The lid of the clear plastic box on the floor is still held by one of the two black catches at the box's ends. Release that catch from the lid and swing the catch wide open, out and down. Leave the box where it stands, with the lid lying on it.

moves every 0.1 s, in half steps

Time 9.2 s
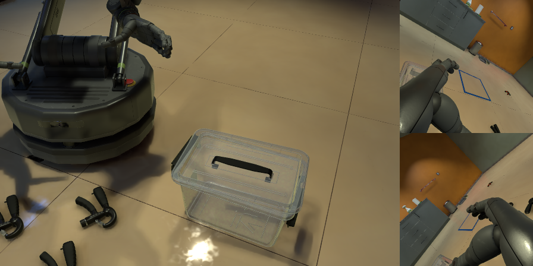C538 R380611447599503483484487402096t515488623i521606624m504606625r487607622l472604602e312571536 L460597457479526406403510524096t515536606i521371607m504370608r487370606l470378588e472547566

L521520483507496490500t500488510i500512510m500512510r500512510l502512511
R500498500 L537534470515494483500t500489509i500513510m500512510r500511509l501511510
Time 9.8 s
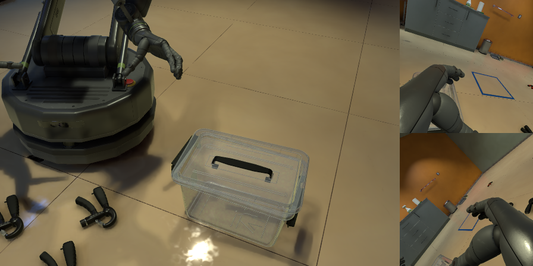C538 R380611447599503483484487402096t515488623i521606624m504606625r487607622l472604602e312571536 L473610447491549413405521522096t515521618i521389621m504387622r487388619l472393600e469556560

L538546466535494482500t500495503i500502501r500502501e496538468
L536546466537496484500t500496501i500506502m500503501
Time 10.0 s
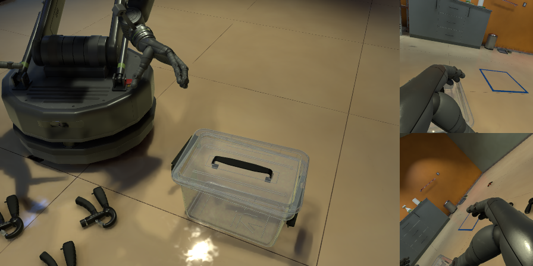C538 R380611447599503483484487402096t515488623i521606624m504606625r487607622l472604602e312571536 L477616444496560420406524523096t515518620i521391622m504390624r487390619l472393600e469560557

L537546470537496486500t500504498i500501500m500501500
L535546470537498486500t500499501i500499500
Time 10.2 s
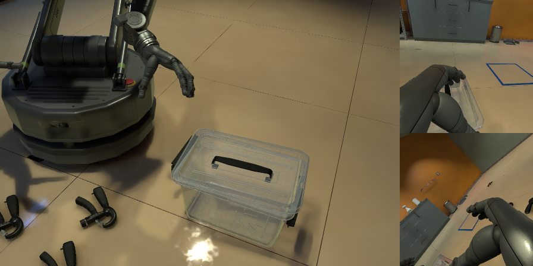C538 R380611447599503483484487402096t515488623i521606624m504606625r487607622l472604602e312571536 L481621441500570429407526525096t515517620i521394623m504392624r487390620l472393600e469564553

L533546470537498488500t500488504i500503501m500503501
L533546470540498490500t500497501i500499500m500499500
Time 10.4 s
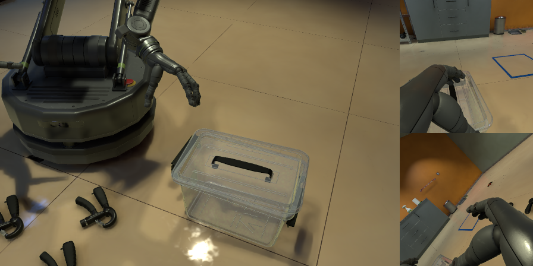C538 R380611447599504483484487402096t515488623i521606624m504606625r487607622l472604602e312571536 L485627438503579438408526528096t515515621i521392623m504392624r487390620l472393600e471568547

L531546472540498490500t500501500l500499499
L529548473540498490500t500505498
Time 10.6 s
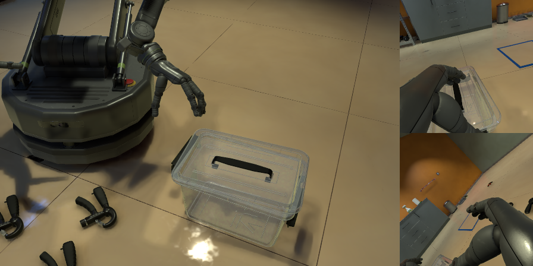C538 R380611447599504483484487402096t515488623i521606624m504606625r487607622l472604602e312571536 L488632436507587450408525531096t515514622i521392623m504391624r487390620l472393601e474571541

L527548473540498492500
L525550475540500494500l499497498
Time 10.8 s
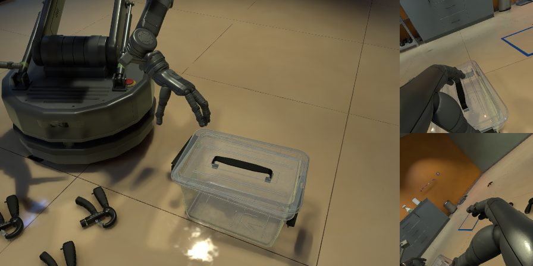C538 R380611447599504483484487402096t515488623i521606624m504606625r487607622l472604602e312571536 L491638433510592463409523534096t515515621i521391623m504391624r487390620l472395601e476575534

L525550475540500496500
L525552477538500498500
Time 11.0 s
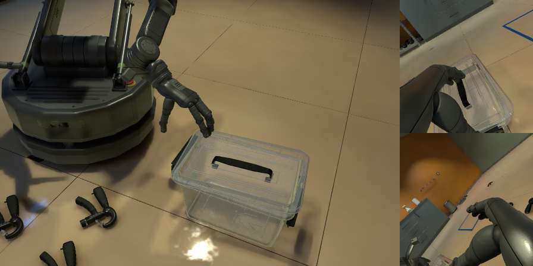C538 R380611447599504483484487402096t515488623i521606624m504606625r487607622l472604602e312571536 L494644431511597477409519537096t515515621i521391623m504391624r487390620l472393601e478578526

L523554477538500500500
L521558479538500502500
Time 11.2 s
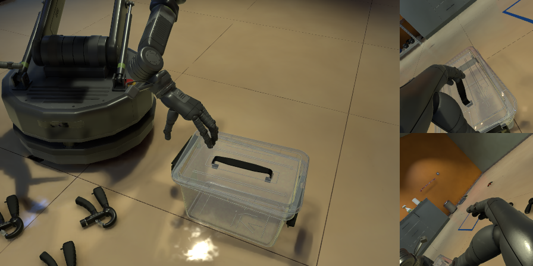C538 R380611447599504483484487402096t515488623i521606624m504606625r487607622l472604602e312571536 L496648430511599487409515538096t515515621i521391623m504391624r487390620l472393600e479580518

L519558481538500504500
L515550485532502504500e479518435
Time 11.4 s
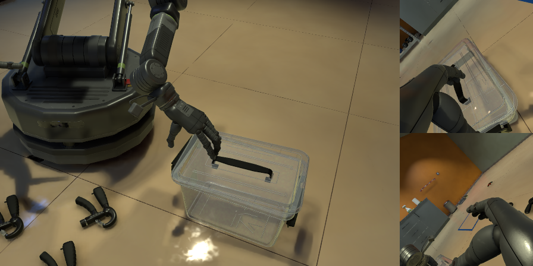C538 R380611447599504483484487402096t515488623i521606624m504606625r487607622l472604602e312571536 L498655428510600501409509540096t515515621i521391623m504391624r487390620l472393600e479581510

L509538490522502505500e466516454
L504524496512500503500e473512473
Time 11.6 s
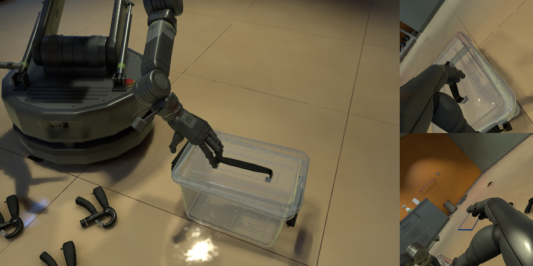C538 R380611447599504483484487402096t515488623i521606624m504606625r487607622l472604602e312571536 L500661427507599514409501541096t515515621i521391623m504391624r487390620l472392600e475583505

Le489504489
L500500502502500500500
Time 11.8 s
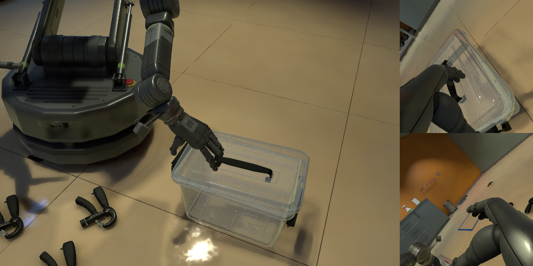C538 R380611447599504483484487402096t515488623i521606624m504606625r487607622l472604602e312571536 L500662427506599516409499541096t515515621i521391623m504391624r487390620l472392600e474584503

hold
L500498500
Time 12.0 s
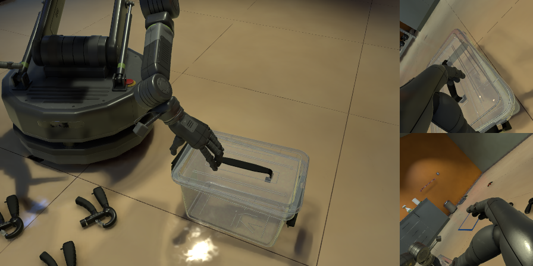C538 R380611447599504483484487402096t515488623i521606624m504606625r487607622l472604602e312571536 L500662427506598516409499541096t515515621i521391623m504391624r487390620l472392600e474584503

L500502500
L500508500e488504497
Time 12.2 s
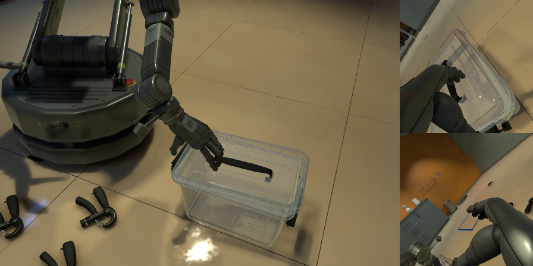C538 R380611447599504483484487402096t515488623i521606624m504606625r487607622l472604602e312571536 L500662427507598516409499541096t515515621i521391623m504391624r487390620l472392600e474584503

L500516500e476506495
L500522498498500498500e476506491
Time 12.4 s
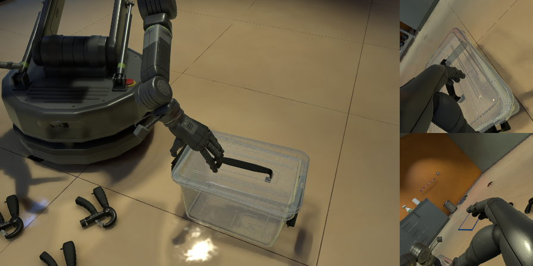C538 R380611447599504483484487402096t515488623i521606624m504606625r487607622l472604602e312571536 L500664427506598516409499541096t515515621i521391623m504391624r487390620l472392600e472585502

L498524500
L496522504
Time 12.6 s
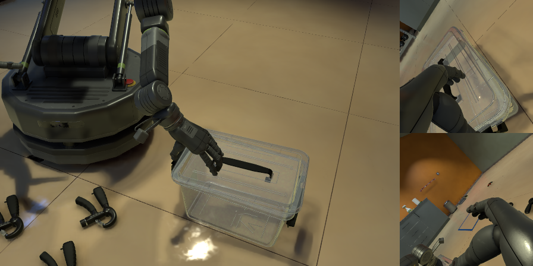C538 R380611447599504483484487402096t515488623i521606624m504606625r487607622l472604602e312571536 L500667427507598516409500541096t515515621i521391623m504391624r487390620l472392600e470585501

L492520506
L490522508t500500501
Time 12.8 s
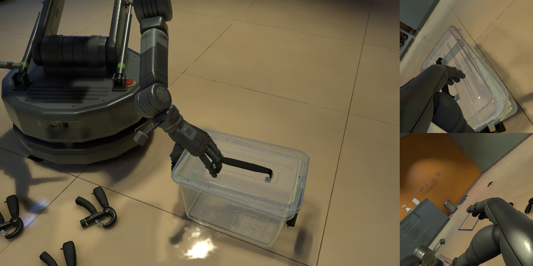C538 R380611447599503483484487402096t515488623i521606624m504606625r487607622l472604602e312571536 L500668427507599515409500541096t514516621i521391623m504391624r487390620l472392600e469585500

L489526513
L489528515t503498501e500502500
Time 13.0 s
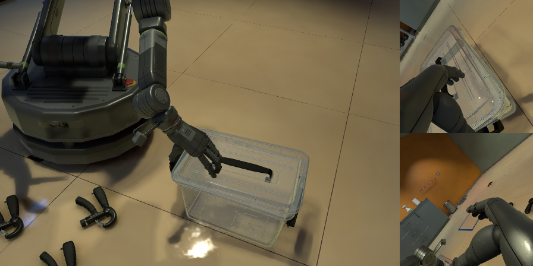C538 R380611447599503483484487402096t515488623i521606624m504606625r487607622l472604602e312571536 L499669427508599515409502541096t513520620i521389622m503387622r487390620l472392600e469585500

L493524512t503495502m501504502e508500500
L497522512t503493502i501505502m502507503
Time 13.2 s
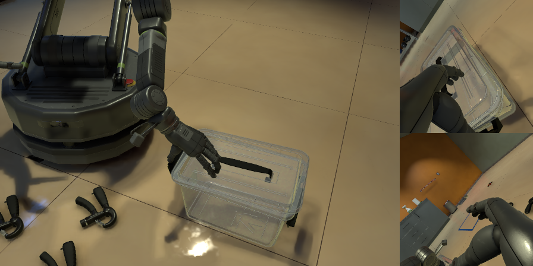C538 R380611447599503483484487402096t515488623i521606624m504606625r487607622l472604602e312571536 L498670427510598514409504542096t514521619i520387621m503384621r487390620l472392600e469585500

Lt503492503i501506503m502509504
L498520510504500508500t503490503i501507502m502510504
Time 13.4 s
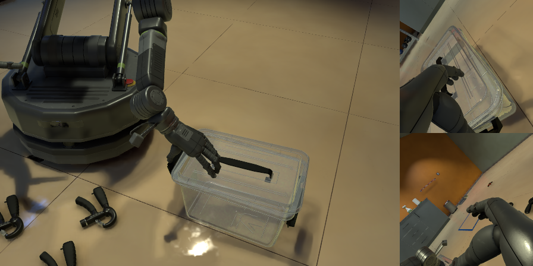C538 R380611447599503483484487402096t515488623i521606624m504606625r487607622l472604602e312571536 L498670427511598514409504542096t514521619i521386621m503384621r487390620l472392600e469585501

Lt503489504i501508503m502511505
Lt503488504i501509502m502513504
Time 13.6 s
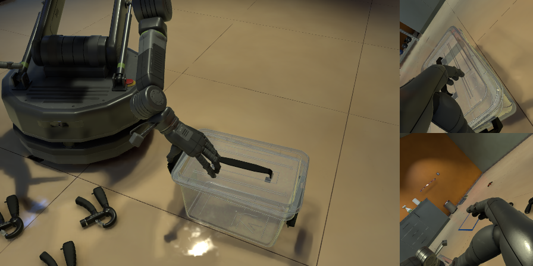C538 R380611447599503483484487402096t515488623i521606624m504606625r487607622l472604602e312571536 L498670427511598514409504542096t515521619i521388621m503385622r487390620l472392600e469585501

L496524510504500508500t503493502i501503499m502507501r500495497l500496497
L495534512502500504500t503499499i501495494m502501497r500492495l501493494
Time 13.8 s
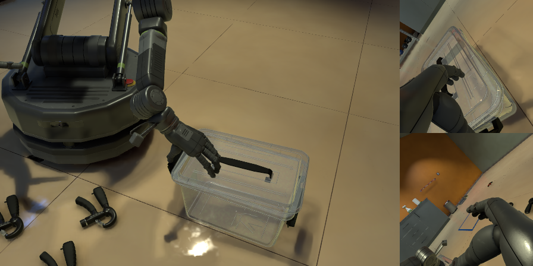C538 R380611447599503483484487402096t515488623i521606624m504606625r487607622l472604602e312571536 L498670427511598514409505542096t515521619i521389621m503385622r487389619l472392600e469585501

L493540514500498500500t503506495i501489490m502492492r500488492l500489490
L495538512498498494500t507509492i501488489m503494492
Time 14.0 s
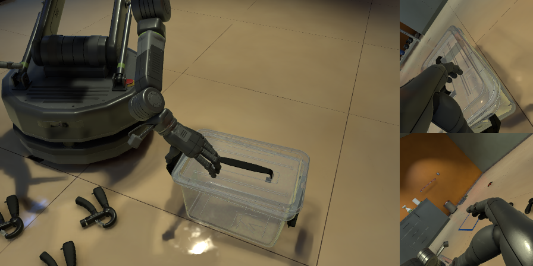C538 R380611447599503483484487402096t515488623i521606624m504606625r487607622l472604602e312571536 L498672428514598512409507542096t516523617i521380614m504377615r487382615l473388596e468585500

L498528508498500492500t501506493i501492492m502498495r500492494
L496514504498500492500t498503494i500495495m502500498r500494495l499496496
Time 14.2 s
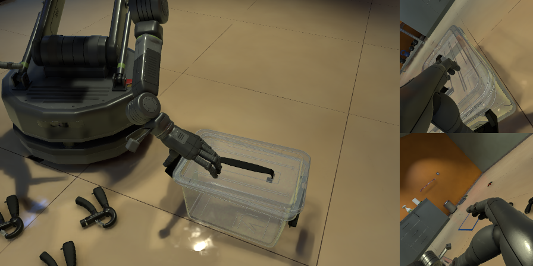C538 R380611447599503483484487402096t515488623i521606624m504606625r487607622l472604602e312571536 L497675429519598511410513542096t519529612i522374608m505373609r487377611l472384593e467586500

L490498502496500490500t496503497i500497498r500496497l499496496
L480478507494500490500t497503499i499500502m501502502
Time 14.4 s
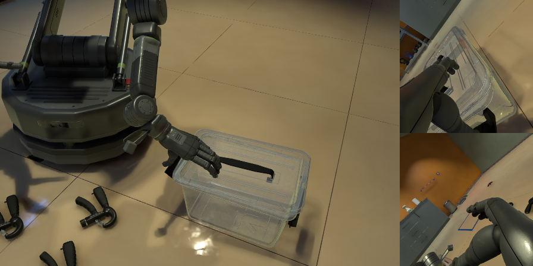C538 R380611447599504483484487402096t515488623i521606624m504606625r487607622l472604602e312571536 L497675429523597509411517541096t516530610i522372606m506374609r487373608l472383592e465586499

L479468511496500492500i499502504m499500502l499496496
L484476509498500496500t500501500i499502504m498499502l499496496
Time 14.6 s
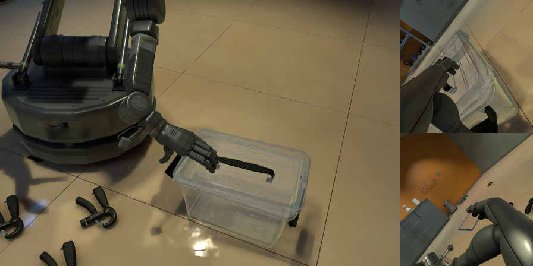C538 R380611447599503483484487402096t515488623i521606624m504606625r487607622l472604602e312571536 L495672430526596507411521541096t515533609i521372608m506374611r487373608l471381590e464586503

hold
Li500501501
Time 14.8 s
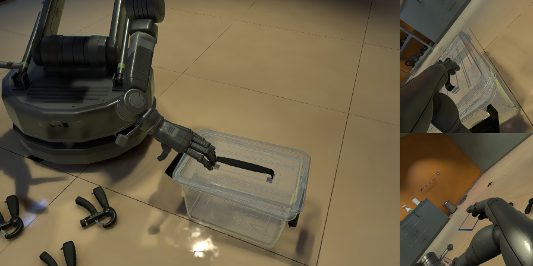C538 R380611447599504483484487402096t515488623i521606624m504606625r487607622l472604602e312571536 L494670430527596507411522541096t515533609i521373610m504373612r487373608l470378588e464586504

hold
L498496502500500498500t500497503i500504503m500504503r500505504l501504504
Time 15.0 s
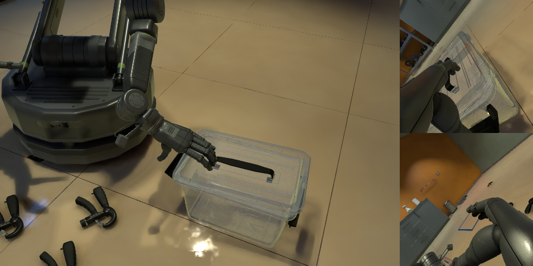C538 R380611447599504483484487402096t515488623i521606624m504606625r487607622l472604602e312571536 L494670430527596507411522541096t515533610i521374610m504373612r487373608l470378587e464586503

L492488508498500496500t500491507i500509507m500510507r500510508l501509509
L481480517496500492500t500489508i500511509m500512509r500513509l501511510
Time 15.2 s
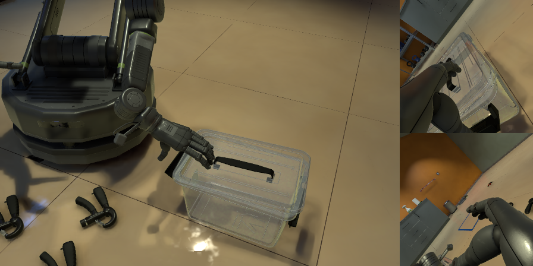C538 R380611447599504483484487402096t515488623i521606624m504606625r487607622l472604602e312571536 L493670430528596506412523541096t515530612i521377613m504377615r487377612l471382591e463586504

L467474526491500488500t500491506i500511508m500512508r500513508l501510509e505496530
L456476532489500487500t500494503i500512508m500511507r500506504l501506504e517494527
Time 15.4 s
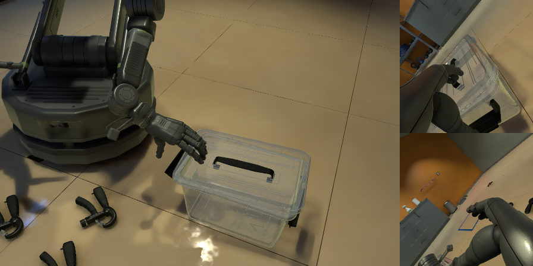C538 R380611447599503483484487402096t515488623i521606624m504606625r487607622l472604602e312571536 L489666434533594503413529540096t515521618i521386620m504387622r487387618l472390598e463586508

L452490538491502486500t500496502i500507504m500505503r500505503l500504503e507496520
L448504539491502486500t500496502i500506503m500504502r500504502l500503502e483500515
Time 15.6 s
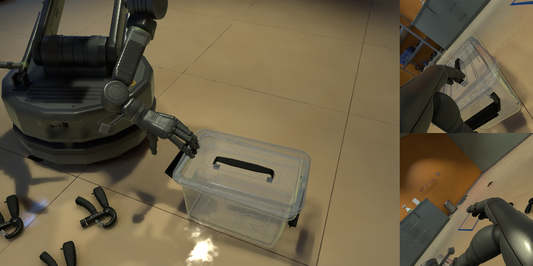C538 R380611447599503483484487402096t515488623i521606624m504606625r487607622l472604602e312571536 L485665436536593500414533539096t515519619i521391623m504391624r487388619l473394601e465585510

L446514539491500488500t500494504i500502501
L452520532492500490500t500500499i500505502m500503501
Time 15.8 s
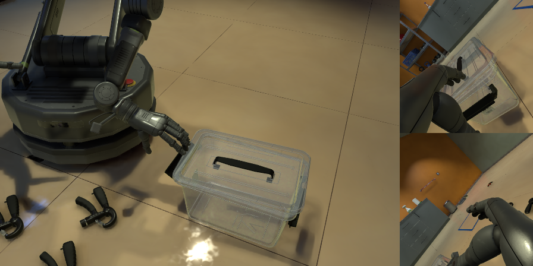C538 R380611447599503483484487402096t515488623i521606624m504606625r487607622l472604602e312571536 L478667441541591496416540538096t515516621i521393624m504392625r487392621l472395602e461585511

L469528522494500492500t500504498i500501500m500501500
L485536511496502494500t500498501i500499500
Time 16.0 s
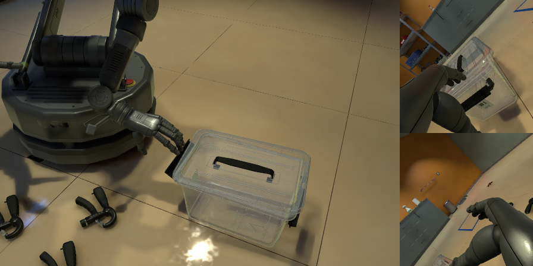C538 R380611447599503483484487402096t515488623i521606624m504606625r487607622l472604602e312571536 L476670443544590495418542538096t515517620i521395625m504393625r487392621l472395602e458586510

L494540504i500498499
L496540504498500500500
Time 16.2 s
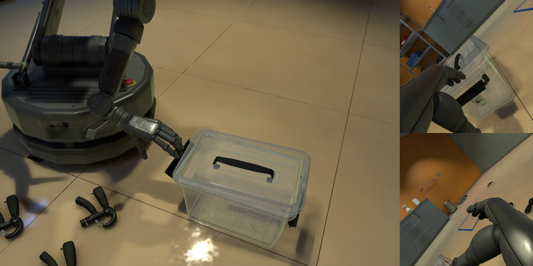C538 R380611447599503483484487402096t515488623i521606624m504606625r487607622l472604602e312571536 L475675443545589493418544538096t515515622i521393624m504393625r487392621l472395602e456586507

L490532506496502506500
L483528511496504510500
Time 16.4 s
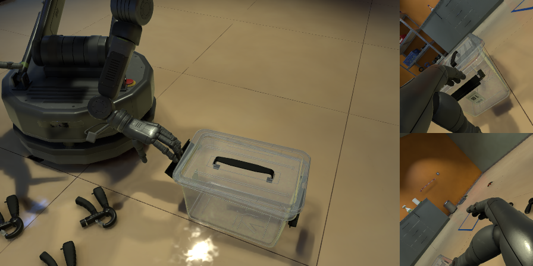C538 R380611447599503483484487402096t515488623i521606624m504606625r487607622l472604602e312571536 L474678444542590492418542538096t515514622i521394624m504393624r487392621l472395602e454587505

L483526511499504512500
L486528509499502512500
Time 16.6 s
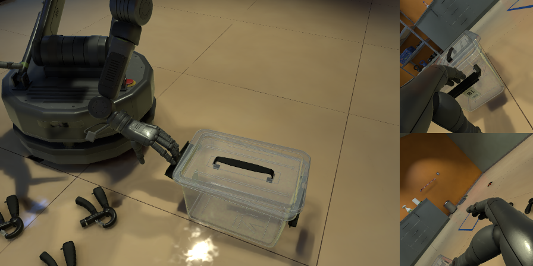C538 R380611447599503483484487402096t515488623i521606624m504606625r487607622l472604602e312571536 L472682445538592490416539539096t515514622i521393623m504393624r487392621l472395602e454587505

L494528504497502512500
L502528502497502512500
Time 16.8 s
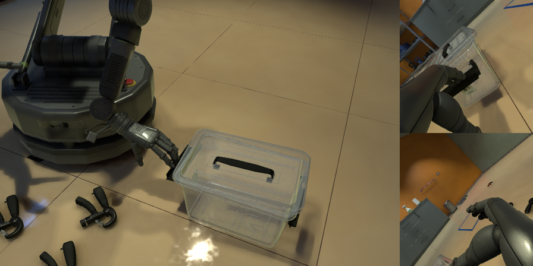C538 R380611447599503483484487402096t515488623i521606624m504606625r487607622l472604602e312571536 L471685445534593489415536539096t515514622i521393623m504393624r487392621l472395602e453587504

L508524500497504512500
L514522497496502510500
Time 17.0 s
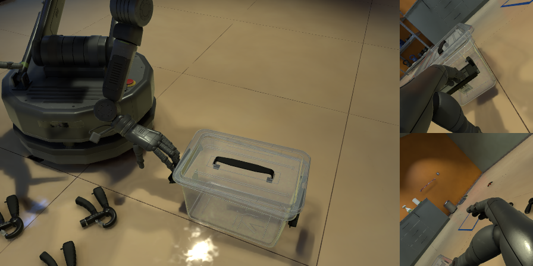C538 R380611447599503483484487402096t515488623i521606624m504606625r487607622l472604602e312571536 L472688445530594487414533540096t515514622i521393623m504392624r487392621l472395602e454587503

L516520493498502506500
L518518491
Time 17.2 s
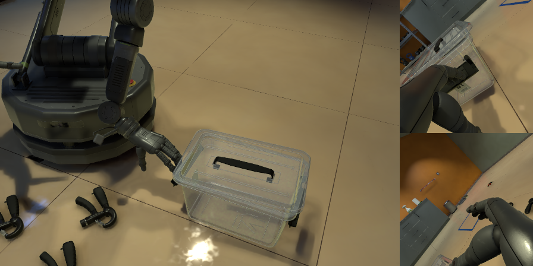C538 R380611447599503483484487402096t515488623i521606624m504606625r487607622l472604602e312571536 L473689444529595487414532540096t515514622i521393623m504392624r487392621l472395602e455587501

L518514491m500501501
L516508493
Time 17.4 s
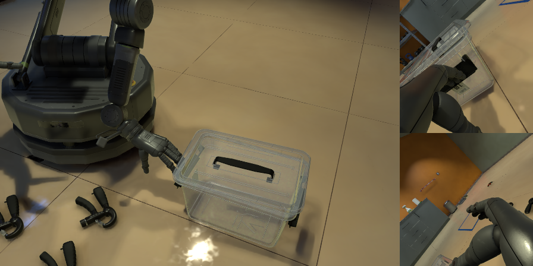C538 R380611447599503483484487402096t515488623i521606624m504606625r487607622l472604602e312571536 L476691443529595487414532540096t515514622i521393623m504391624r487392621l472395602e455587498

L510502496
L504496498m500502501
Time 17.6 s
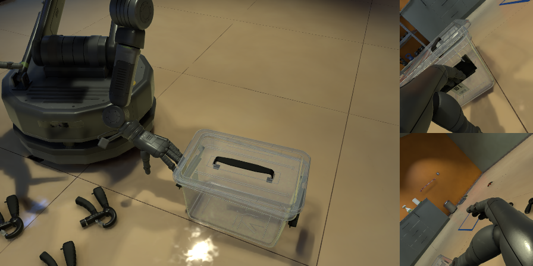C538 R380611447599503483484487402096t515488623i521606624m504606625r487607622l472604602e312571536 L477691443529595487414532540096t515514622i521393623m504392625r487392621l472395602e455587497

L500484500
L496470504e520498537
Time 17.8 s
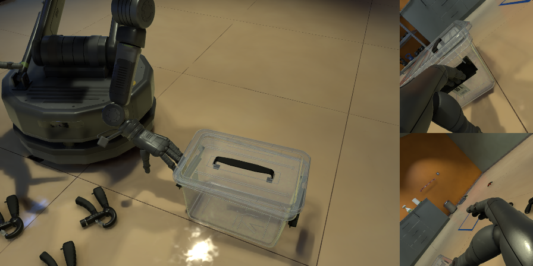C538 R380611447599503483484487402096t515488623i521606624m504606625r487607622l472604602e312571536 L476689443529595487414531540096t515514622i521393623m504393626r487392621l472395602e456587499

L486462509e518496545
L477458511498500498500m500500499e508496546
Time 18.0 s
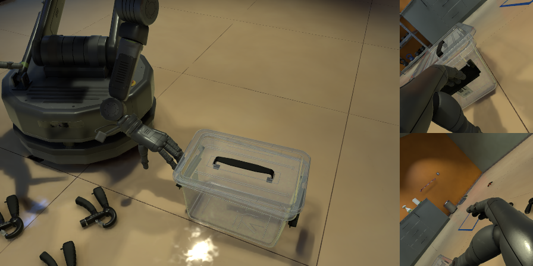C538 R380611447599503483484487402096t515488623i521606624m504606625r487607622l472604602e312571536 L474685444529595487414532540096t515514622i521393623m504393626r487392621l472395602e458586504

L471454513496500494500e498496544
L473446513495500488500e496496540
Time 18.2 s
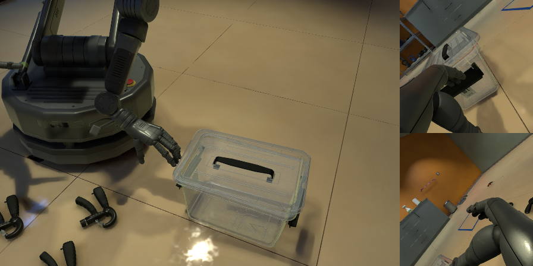C538 R380611447599503483484487402096t515488623i521606624m504606625r487607622l472604602e312571536 L472682445530594486414533539096t515513623i521393623m504394625r487392621l472395602e458586509

L473438513493500484500m500499500
L475434511491500482500
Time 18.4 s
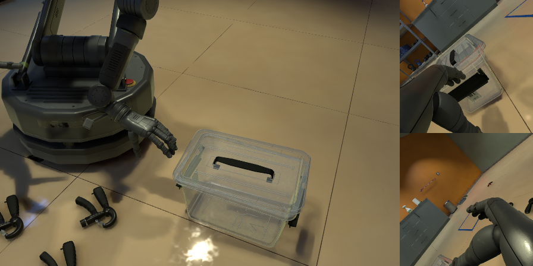C538 R380611447599503483484487402096t515488623i521606624m504606625r487607622l472604602e312571536 L469673446537591483417540538096t515513623i521393623m504393625r487392621l472395602e457585513

L475432511489500479500
L479434511489500479500
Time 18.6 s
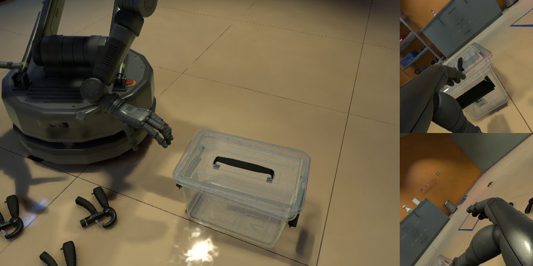C538 R380611447599503483484487402096t515488623i521606624m504606625r487607622l472604602e312571536 L467666447544588480420548537096t515513623i521393623m504393625r487392621l472395602e456585517

L482448509491500484500
L488464507495500488500
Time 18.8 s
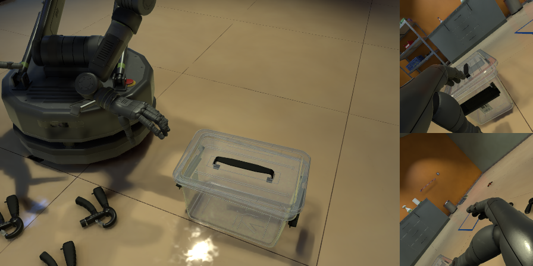C538 R380611447599503483484487402096t515488623i521606624m504606625r487607622l472604602e312571536 L465661448548585478423553535096t515513623i521393623m504393625r487392621l472395602e455584519

L494482502
L498494500
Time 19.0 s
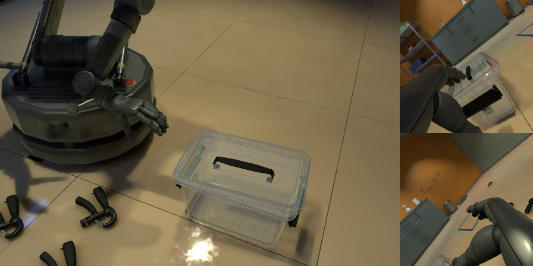C538 R380611447599503483484487402096t515488623i521606624m504606625r487607622l472604602e312571536 L465660448550584478424555535096t515513623i521393623m504393625r487392621l472395602e455584520

L500498500
hold
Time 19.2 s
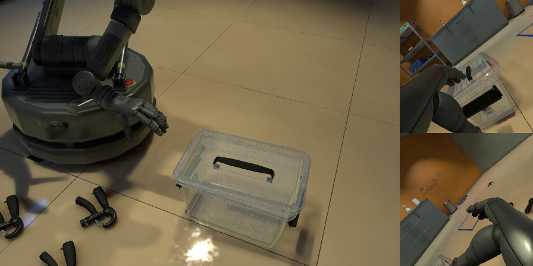C538 R380611447599503483484487402096t515488623i521606624m504606625r487607622l472604602e312571536 L465660448550584477424555535096t515513623i521393623m504393625r487392621l472395602e455584520

hold
hold
